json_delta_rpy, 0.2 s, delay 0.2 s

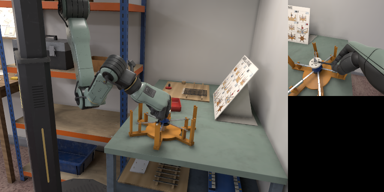R 263 -459 115, 39 28 -88, 61 -79 2, 0, tips 20 46 148, 22 67 150, 8 54 76, -13 51 67. Base. Camera -207 -1142 470, 47 82 -32, 87 -49 3

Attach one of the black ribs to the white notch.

{}
